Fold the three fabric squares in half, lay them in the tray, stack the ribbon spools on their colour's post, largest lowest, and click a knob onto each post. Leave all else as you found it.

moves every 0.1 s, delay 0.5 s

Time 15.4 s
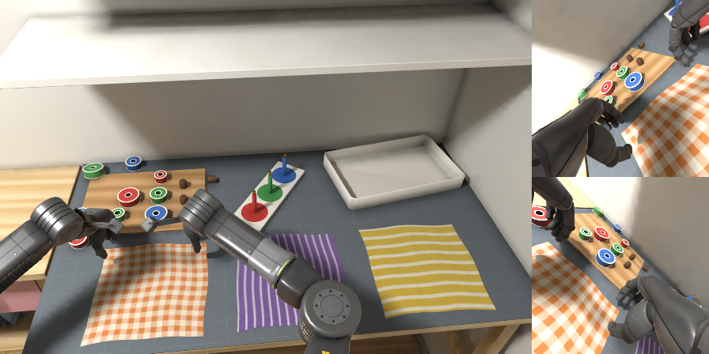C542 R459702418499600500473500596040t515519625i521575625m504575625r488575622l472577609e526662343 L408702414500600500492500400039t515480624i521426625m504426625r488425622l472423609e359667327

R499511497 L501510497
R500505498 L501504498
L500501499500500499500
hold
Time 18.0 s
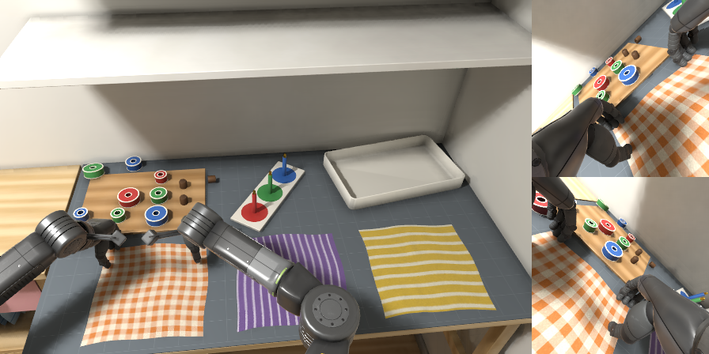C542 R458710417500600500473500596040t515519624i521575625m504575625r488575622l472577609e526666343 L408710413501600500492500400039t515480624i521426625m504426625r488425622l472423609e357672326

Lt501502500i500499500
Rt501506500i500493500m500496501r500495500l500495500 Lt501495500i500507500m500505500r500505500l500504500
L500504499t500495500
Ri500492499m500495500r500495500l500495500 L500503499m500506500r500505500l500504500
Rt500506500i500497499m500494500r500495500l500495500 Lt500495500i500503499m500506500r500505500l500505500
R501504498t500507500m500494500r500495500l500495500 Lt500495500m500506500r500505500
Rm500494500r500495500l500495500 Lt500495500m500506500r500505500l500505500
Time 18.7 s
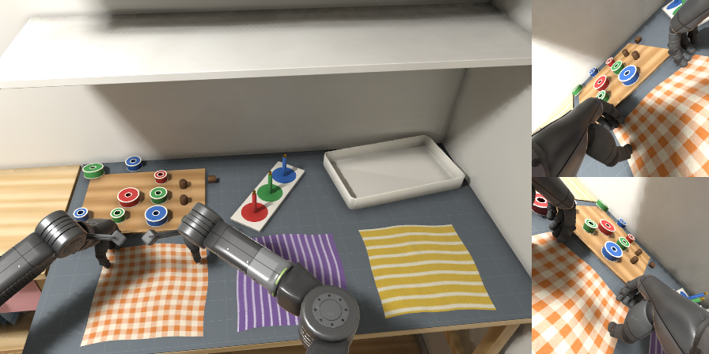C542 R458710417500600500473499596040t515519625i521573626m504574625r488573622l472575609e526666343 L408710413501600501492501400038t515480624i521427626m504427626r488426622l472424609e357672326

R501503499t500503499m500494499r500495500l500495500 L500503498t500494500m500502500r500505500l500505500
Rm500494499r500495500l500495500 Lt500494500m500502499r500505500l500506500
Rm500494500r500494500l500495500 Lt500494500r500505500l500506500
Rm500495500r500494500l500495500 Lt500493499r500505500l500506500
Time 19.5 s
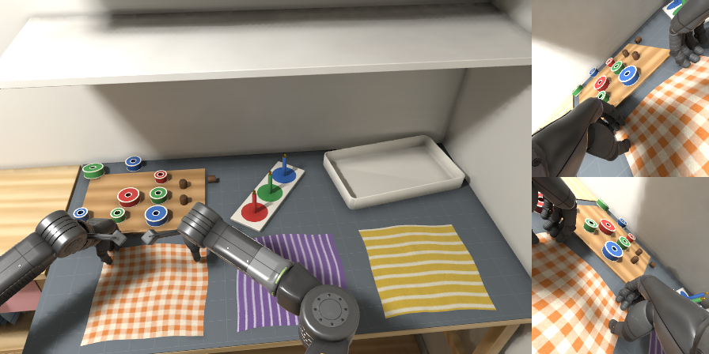C542 R458710417500600500473500596027t515523625i521570625m504560625r488560622l472562609e526666343 L408710413501600500492500400022t515470625i521431625m504434626r488440622l472437609e357672326

R501504499t501510498i500495499m500497498r500504500l500503500 Lt506459477i499521492m500512495
Rt503527492i500487496m500494496 Lt504475484i499515494
Rt505538483i499479493m501490494r500505500l500504500 L500501498t504481488r500501500l500501500
Rt504533483i499478492m501490495r500501500 L499502498m501506498
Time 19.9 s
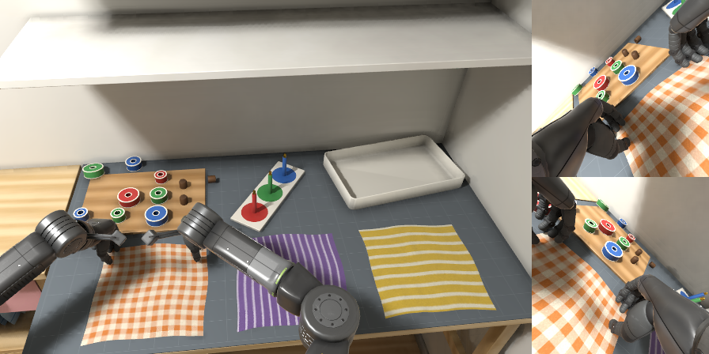C542 R458710417500600500473500596023t515524624i521569625m504555626r488552622l472555609e526666343 L408710413501600500492500400016t515465624i521433625m504436625r488442622l472440610e357672326

Rt502518490i500486495m501493497r500498500l500498500 Lt504483489i500516494m501506498r500502500l500502500
R501501499t502514493i500485495m500495499r500497500l500497500 L499503499
Rt498484509i500503503m499503505r500495500l500495500 L500503499t504483489m500507498
R500499499500500500500t497487508i499502502m499503504r500494500l500494500 L500499499500500500500t504483489r500501500
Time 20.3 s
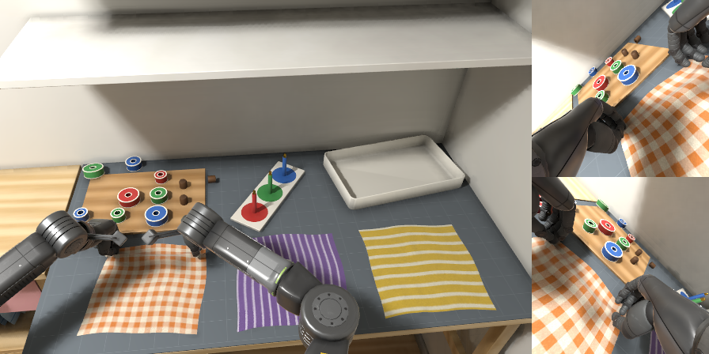C542 R458711417500600500473500596000t518549617i521558622m504548622r487555622l472557609e526667344 L408711413501600500492500400000t516443616i520440623m504443622r488439622l473437610e357672326

Rt498490507i500500502r500495499l500495500 Li498516494l500501500
Rt498497503i500498501 Lt504482488m501507497r500501500
Rt499500502i500497501 Li498517493m501507497r500501500l500501500
Rt498502501i500496500r500499500 Li498518493r500501500l500501500
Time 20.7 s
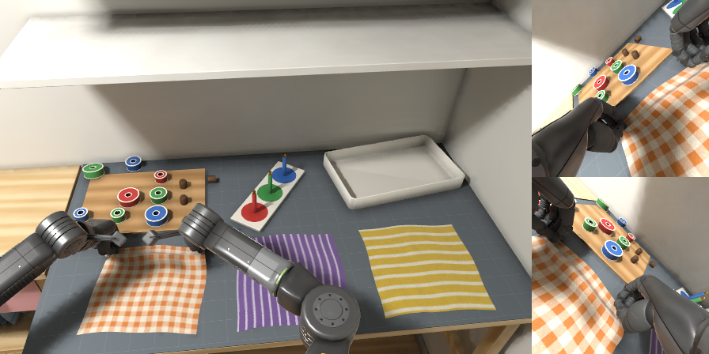C542 R458711417500600500473500596000t517551618i521558624m504543622r487552622l472554609e527667343 L408711413501600500492501400000t516443616i522440623m504443623r488441622l473439610e357672326

Rt498496501i500499500m500509501r500508500l500506500 Lt504482488
R500500499t498486500i500505500m500511501r500514501l500516501 Lm501508497r500501500
R500497499t498478498i500513499m500514500r500517501l499518500 Lt505481488l500501500
R500493498t498471497i500520498m500515499r500517500l499516500
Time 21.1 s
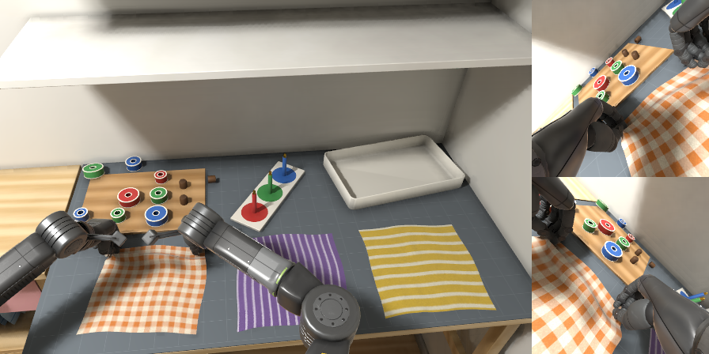C542 R458710417500600500473499596000t517544624i521556626m504546625r487547621l472549610e527666343 L408711413501600501492501400000t516443616i522440624m504444623r488442622l473440610e357672326

R500489498t499474497i500522498m500517499r500517500l501515499
R499487496t500484500i500517500m500517500r500518500l501517500 Li498519492r500501500
R499489495t501491502i500512501m500519501r500516500l501513500 Lt505481487
R498492492i500505501l501507500
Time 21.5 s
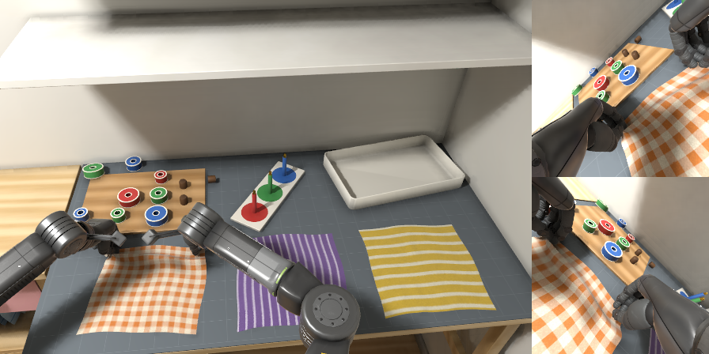C542 R458710417500600500473500596010t515534624i521561625m504557625r487561622l472563610e526666343 L408711413501600500492501400000t516443617i522440624m504444623r488443622l473441610e357672326

R498496490l501503500 L500500499
R498498491l500504499
R499499493
hold
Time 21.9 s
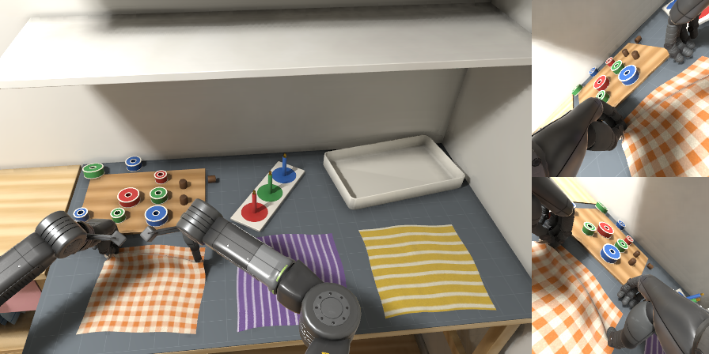C542 R458706416500600500473500596059t515508623i521585625m504580625r487583622l472584610e527664343 L408711413501600500492501400000t515442617i521439624m505447623r488444622l473442609e357672326

hold
R500499499
hold
hold
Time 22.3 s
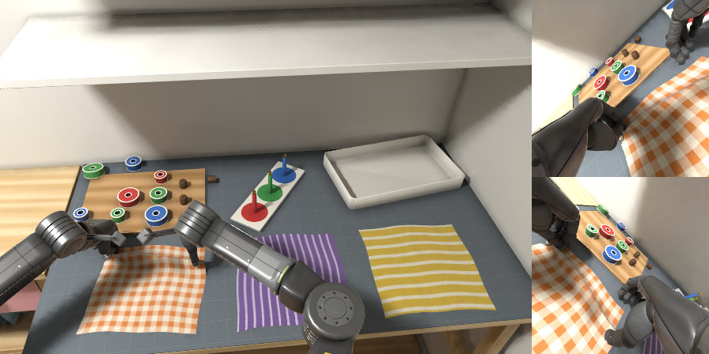C542 R457706413500600500473500596065t515507624i521587625m504587625r487587622l473587610e528664343 L408711413501600500492501400000t515442617i520439624m505447623r488444622l473442609e357672326

R500501497
R500503496
R501507493
R502509492
R502508492
R501505494499499500500
R500502496
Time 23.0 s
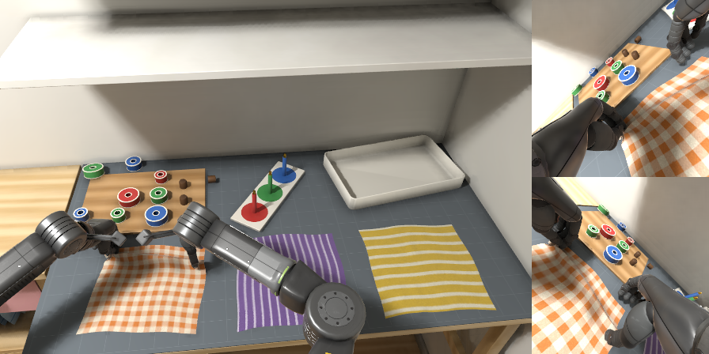C542 R457706413500600500473500596065t515507624i521586625m504587625r487587622l473586610e528664343 L408711413501600500492501400000t515442617i520439624m505447623r488444622l473442609e357672326

hold
hold
hold
R500500500
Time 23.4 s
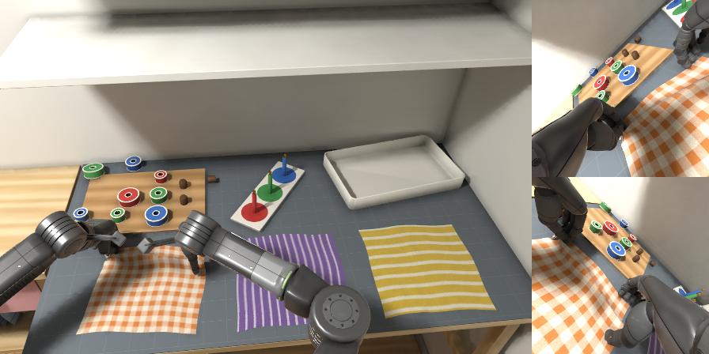C542 R457709410500600500473500596065t515507624i521586625m504587625r487587622l473586610e530665342 L408711413501600500492501400000t515442617i520439624m505447623r488444622l473442609e357672326

R500502500
R500503499
R500503499
R500504499
R500504499
hold
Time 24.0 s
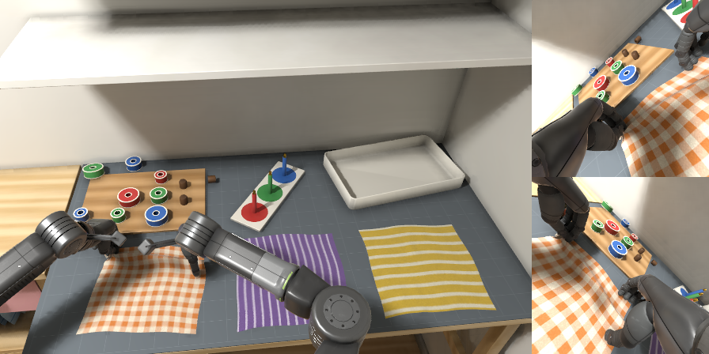C542 R457710410500600499473501596065t515507624i521586625m504587625r487587622l473586610e530665342 L408711413501600500492501400000t515442617i520439624m505447623r488444622l473442609e357672326

R500504498
hold
Rm500501501
hold
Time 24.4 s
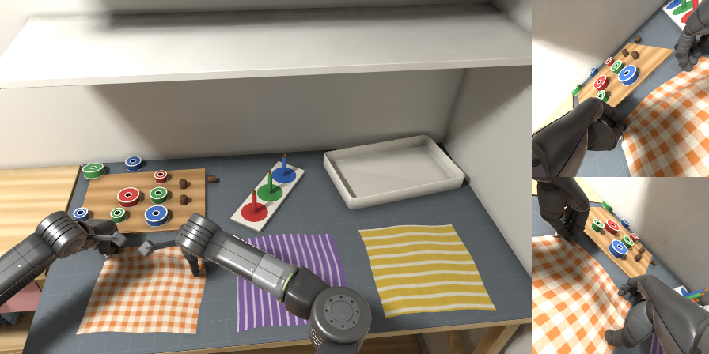C542 R457710410500600500473500596065t515506624i521586625m504586625r487587622l473586610e531666342 L408711413501600501492501400000t515442617i520439624m505447623r488444622l473442609e357672326

hold
Rt500506500i500494500m500495500r500495500l500499499
Rl500499499
Ri500494500r500495500l499501499
Rt500506500i500495500m500500501r500495500l499503498
Rt500506500i500495500r500495500
Rt500506500i500495500r500495500
Rt500506500i500495500r500495500l499508498
Rr500495500
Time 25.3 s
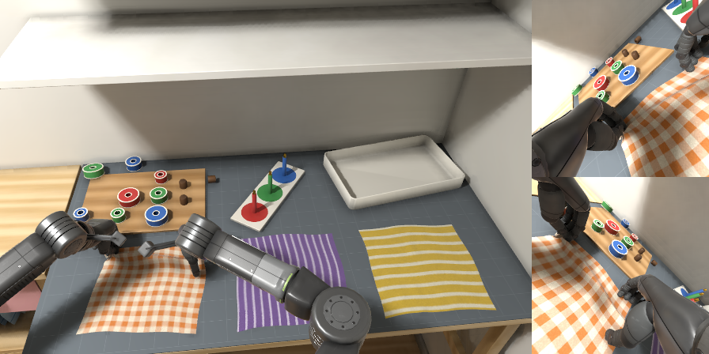C542 R457710410500600500473500596061t515507624i521581625m504586625r487583622l474583611e531666342 L408711413501600501492501400000t515442617i520439624m505447623r488444622l473442609e357672326

Rt500505500i500495500r500494500
Rt500505500r500494500
Rt500505500i500495500r500494500
Rt501505500i500495500r500494500
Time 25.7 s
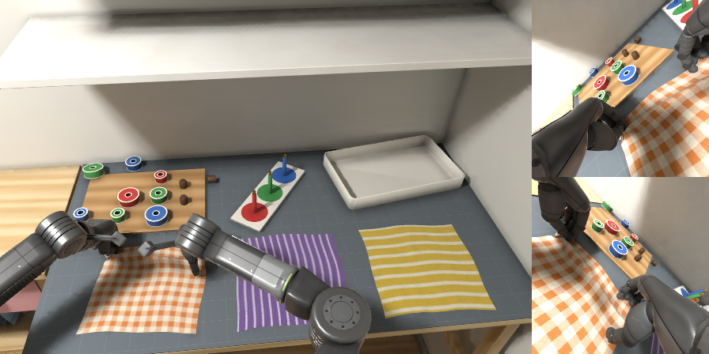C542 R457710410500600500473500596056t515510624i521577625m503586625r487577622l473583611e531666342 L408711413501600501492501400000t515442617i520439624m505447623r488444622l473442609e357672326

Ri500494500r500494500
R501504498t500505500i500499500r500494500
Rt500505500r500494500
Rr500494500
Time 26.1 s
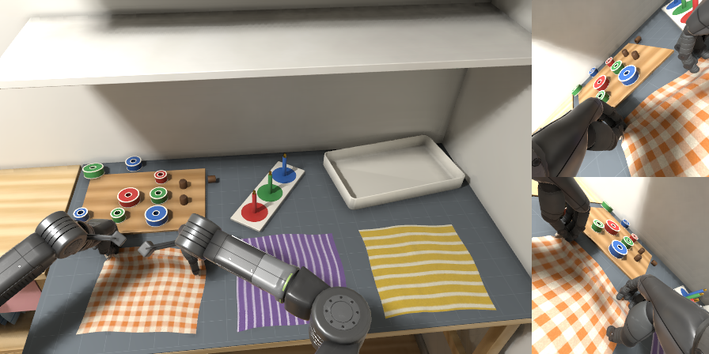C542 R457710410500600500473500596053t514513624i521575626m503586625r487569622l472590609e531666342 L408711413501600501492501400000t515442617i520439624m505447623r488444622l473442609e357672326

R500504499t500505500r500494500
Rr500494499
Rt500505500r500494499
Rt500506500r500494500
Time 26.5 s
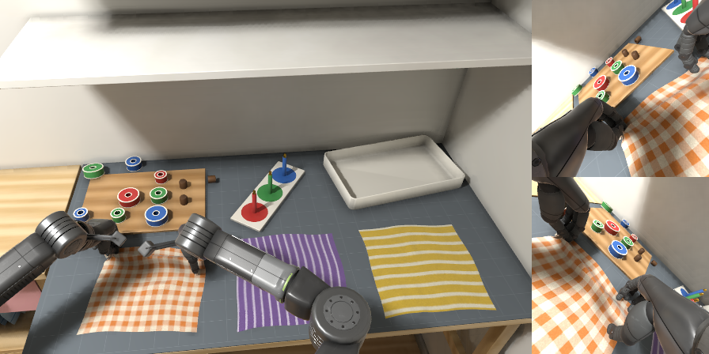C542 R457710410500600500473499596049t515516624i521575626m503586625r487562622l472590609e531666342 L408711413501600501492501400000t515442617i520439624m505447623r488444622l473442609e357672326

hold
Rt500505499i500496499m501498500r500518501
R501503499t501511498i500492499m501496500r500524500
Rt501517496i500490498m501495499
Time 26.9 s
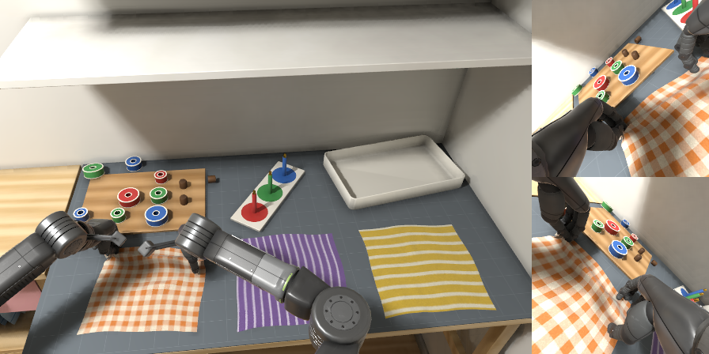C542 R457710410500600500473500596049t515517625i521576626m503586625r488554622l472590609e530666342 L408711413501600501492501400000t515442617i520439624m505447623r488444622l473442609e357672326

R500503498t501514497r500508499
R500504497t500508499i499492499m500495500r500500499
Rt500504500i500492499m500496500r500498500
Rt500503500m500496500r500498500
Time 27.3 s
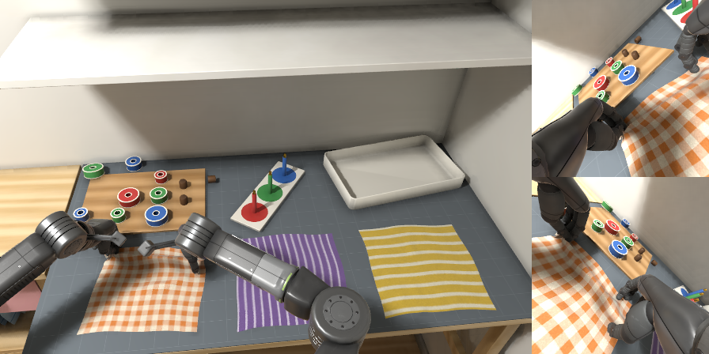C542 R457710410500600500473500596047t515518625i521575625m504586625r487560623l472590609e530666342 L408711413501600501492501400000t515442617i520439624m505447623r488444622l473442609e357672326

R501504498t500503500i500491499m500496500r500497500
Rt500503499m500497500r500497500
R501505498t500503499i499491498m500497500r500497500
R501505497499500499500t500503499i499490498m500497500r500497500
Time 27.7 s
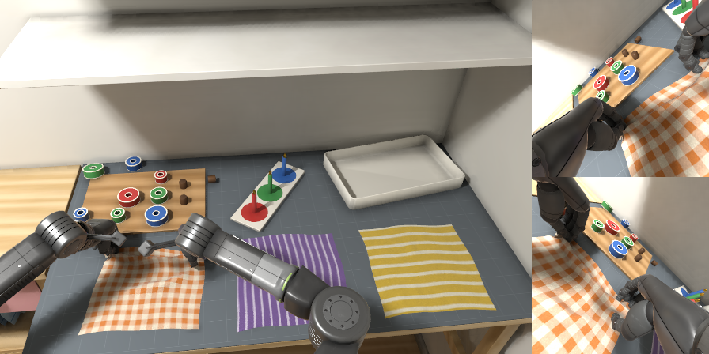C542 R457710410500600500473500596026t516534622i521570625m504581625r487572621l472591609e530666342 L408711413501600500492501400000t515442617i520439624m505447623r488444622l473442609e357672326

hold
Rt500502500i500491498m500498500r500498500
Ri500491498
Rm500499500r500499500
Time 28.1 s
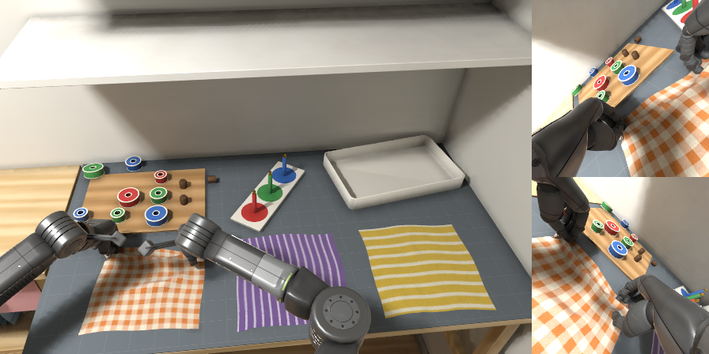C542 R457710410499600501473499596019t516538621i521567625m504576625r487569622l472591609e530666342 L408711413501600500492501400000t515442617i520439624m505447623r488444622l473442609e357672326

Rt500502500i500491498m500499500r500498500
Ri500491498m500498500
hold
Rt500501500i499491498r500499500
Rt500502500i499491498m500499500r500498500 Ll500501500
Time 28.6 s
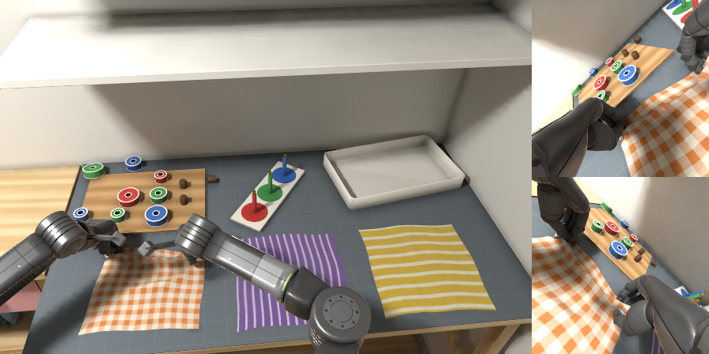C542 R457710410499600501473499596012t516542621i521564625m504573625r488565622l472591609e531666342 L408711413501600500492501400000t515442617i520439624m505447623r488444622l473442609e357672326

Rm500499500
Ri500490498m500498500
Rr500499500
R502506497t500502499r500498500
Ri499490497m500498499
R502505497
Rm500499500 Lm500505498
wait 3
R502503497 L500498499i500520492
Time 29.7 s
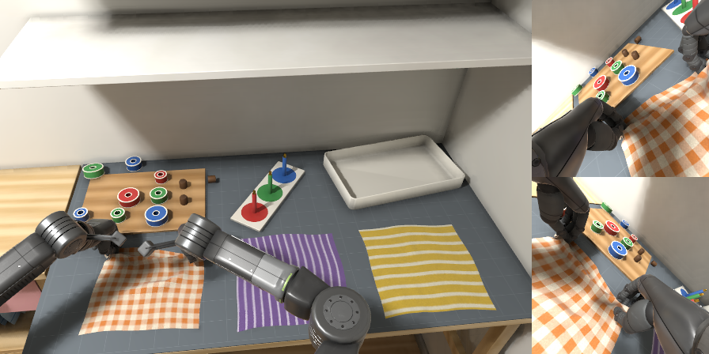C542 R457710410499600501473499596004t517546620i521561625m504568624r488561621l472590609e531666342 L408711413501600501492501400000t515442617i520439624m505447622r488444622l472443609e357672326

R503502497498501498500 L500496499
R503499497 L500493499500500501500
R503496497 L501490499500500501500m501505497r500501500
R502493496 L501488498
R501491497 L501490498t499515509i497501502m500500503r500505500l500506500
L500494498r500505500
Lt499512506i497504500m499502501r500506500l500506500
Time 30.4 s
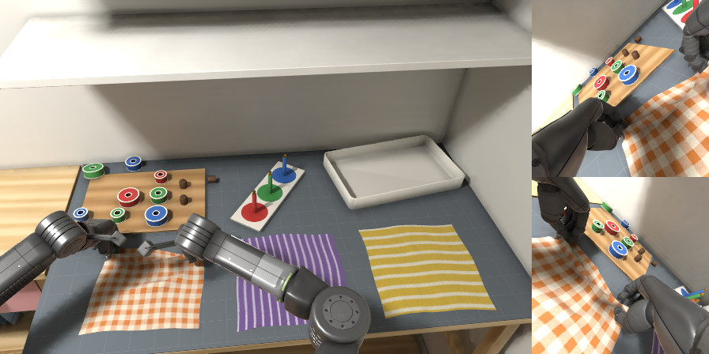C542 R457710410500600500473500596003t516545620i521559625m504568624r488561621l472590609e530666342 L408710413501600500492500400000t516440616i524441624m504448623r488444622l472443609e357672326

Li498510498m500504500r500505500l500504500
R500499499 L500499499t500508503i499511498m500505500
Lt500504501i499509497m500501499r500497499l501497499
Lt500508501i499505498m500499499
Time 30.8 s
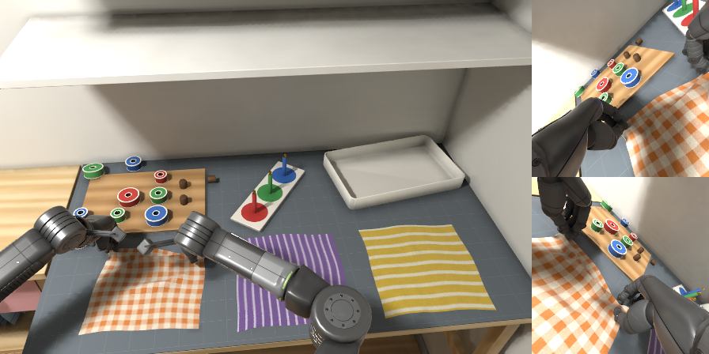C542 R458708409501600499473501596004t516544621i520558625m504568624r488561621l472590609e531664342 L408707413500600500492500400000t516443620i523439626m504448625r488447622l472446610e358670326

Lt500509502r500497500l500497500
Lt500507502i499506499
L501498498t499514503i500499500m500492502r499493502l498494502
L503497496t499531504i501483501m499480503r499483502l498482503
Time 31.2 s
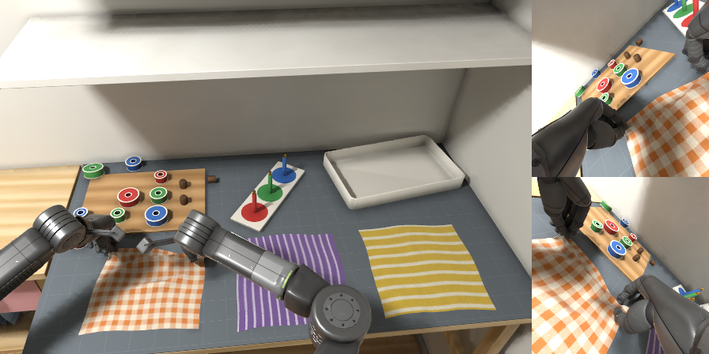C542 R458708409501600499473501596004t516544621i520557625m504568624r488561621l472590609e530664342 L408707413500600500492500400000t515447622i522442627m504452626r488453622l472451610e357670326

L505496494t499542504i501475501m498464502r499467500l500470501
L506495493t499535500i499477499m500473499r501474499l501475499
L505495493t500520499i499484498m501485498l501486498
L504495495t500508499i499492498m501493499r501492499l501492498
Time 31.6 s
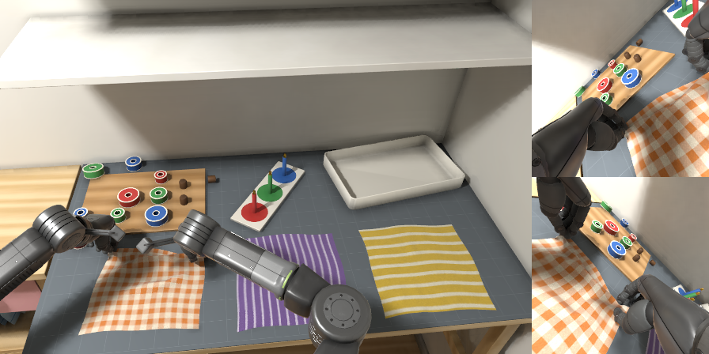C542 R458708409501600499473501596004t516544621i520557625m504568624r488561621l472590609e530664342 L408706413500600500492500400000t515448621i522442627m504451624r487449622l472447609e357670326

Ll501495498
L501498498
Lt501499501i499501500
hold
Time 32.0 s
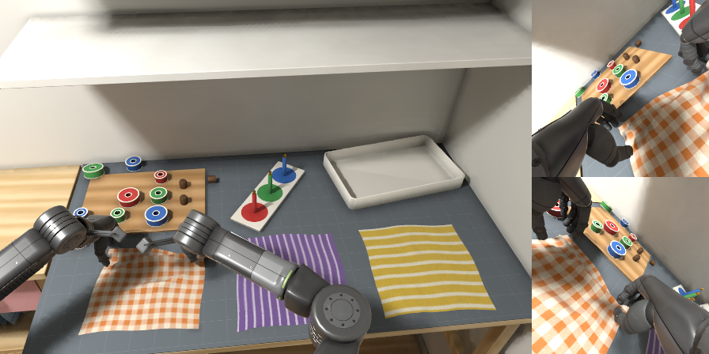C542 R458708409501600499473501596004t516544621i520557624m504568624r488561621l472590609e530664342 L410705411500600500492500400058t514491624i522417627m503418626r487417622l471416611e357669326

hold
hold
hold
hold
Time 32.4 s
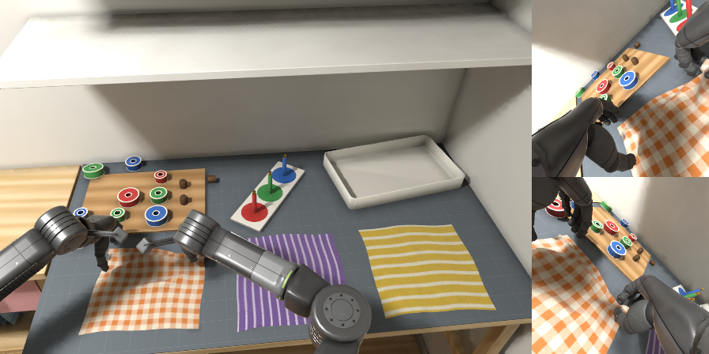C542 R458708409501600499473501596004t516544621i520557624m504568624r488561621l472590609e530664342 L410705410500600500492500400068t514495624i522411626m503413626r488412622l473413610e357669326

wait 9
L501502498
L501505498
L502509497
L502510497
L502509497
L502507497
hold
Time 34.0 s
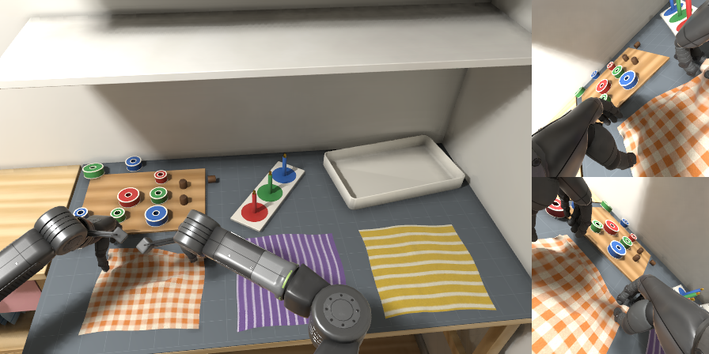C542 R458708409501600499473501596004t516544621i520557624m504568624r488561621l472590609e530664342 L411705410500600500492500400066t515494625i521412626m503413626r488412622l473414610e357670326

hold
hold
hold
hold
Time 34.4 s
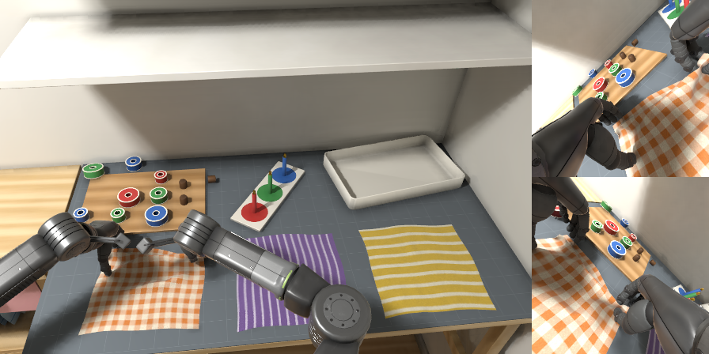C542 R458708409501600499473501596004t516544621i520557624m504568624r488561621l472590609e530664342 L411709409500600500492500400066t515494625i521412626m503413626r488412622l473414610e357671326

L500500499
L500501499
L500503499
L500503499
L500503499t500498500m501501500r500505500l499501499
L500504499t500492500i500504500m501503500r500506500l499502499
Lt500486500i500507500m500504500
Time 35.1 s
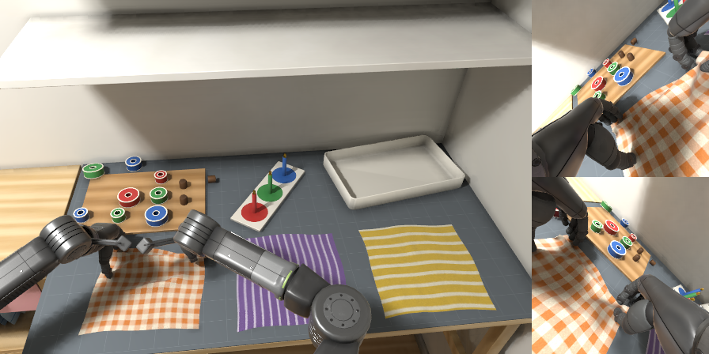C542 R458708409501600499473501596004t516544621i520557624m504568624r488561621l472590609e530664342 L411710409500600500492500400066t515494625i521412626m503413626r488412622l473414610e356672326

hold
Lt500490500i500503500m500504500r500502500l500500499
Lt500494499m500504499r500503500l500502500
Lt500496500i500500499m500504500r500503500
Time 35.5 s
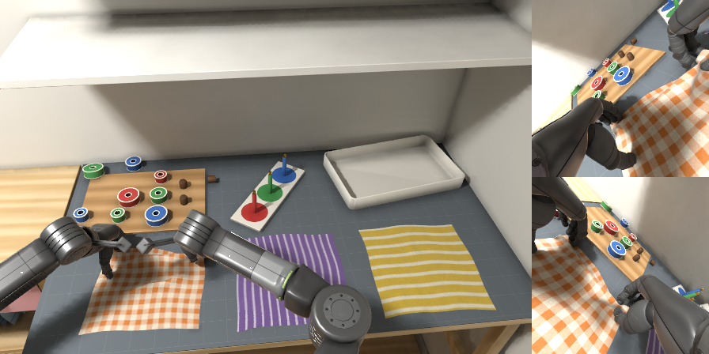C542 R458708409501600499473501596004t516544621i520557624m504568624r488561621l472590609e530664342 L411710409500600501492501400066t515494625i521413626m504413625r488414622l473416611e356672326

Lt500497500r500503500l500503500
Li500501500m500503500r500503500l500503500
Lt501493499i500503500
L500503499t501488499i500505500m500505500
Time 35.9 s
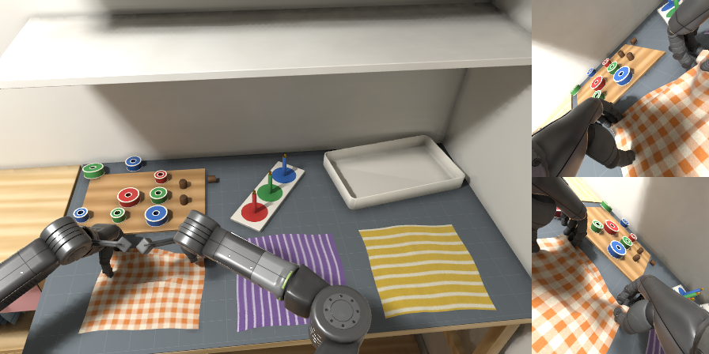C542 R458708409501600499473501596004t516544621i520557624m504568624r488561621l472590609e530664342 L411710409500600500492500400058t515490625i521418626m504414625r488418622l472417609e357672326

Lt501484499i500506500m501506500r500501500l500501500
Lt501485498i500507499m501507499r500503500l500503500
Lt501487498i500507499m500508499r500505500l500505500
Lt501488498i500507500m500507500r500506500l500506500
Lt501491499i500507500m500506500r500505500l500505500
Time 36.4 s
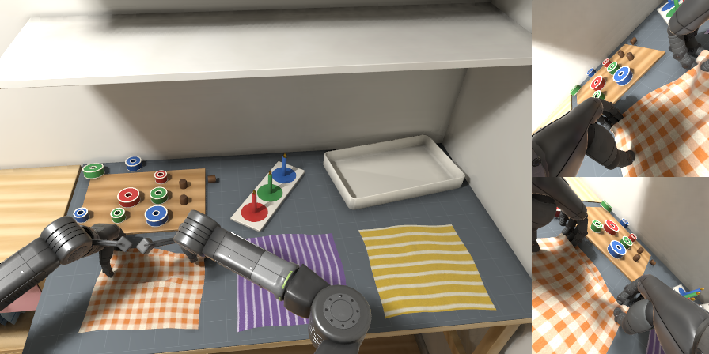C542 R458708409501600499473501596004t516544621i520557624m504568624r488561621l472590609e530664342 L411710409500600500492500400055t515489625i521419625m504418625r488422622l472420609e357672326

Lt500494499i500507500m500506500r500505500l500505500
L500503497t500495499i500508499m500506499r500505500l501505500
Lt500495499i500509499m500505500r500504500l501504500
Li500509499m500504500r500504500l500504500
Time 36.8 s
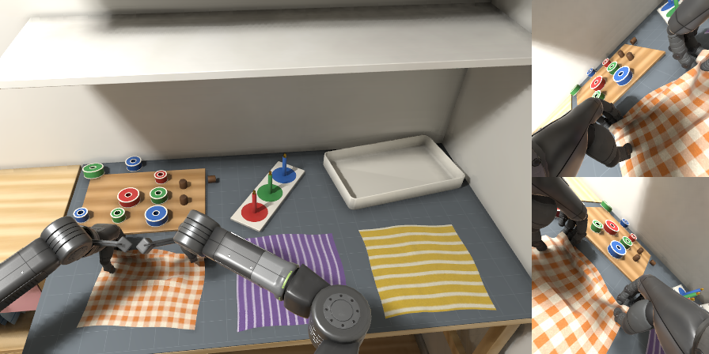C542 R458708409501600499473501596004t516544621i520557624m504568624r488561621l472590609e530664342 L411711409500600500492500400034t516475623i521425624m504425624r488426622l472425609e357672326

L500504497t500497500i500509499m500503500r500503500l500503500
Lt500497500i500509499m500503500r500503500l500503500
Lt500496499i500509498m500503499r500503500l500503500
Lt500496499i500509498m500503500r500503500l500503500
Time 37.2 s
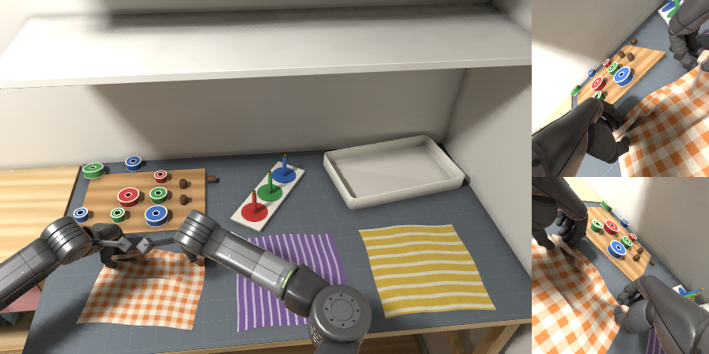C542 R458708409501600499473501596004t516544621i520557624m504568624r488561621l472590609e530664342 L411711410500600501492501400020t516466622i521429625m504433624r488433622l472431609e356672326

Li500509498m500503500r500503500l500503500
Lt500498500
Lt500498500m500503500r500502500l500502500
Lt500498500i500503500r500502500l500502500
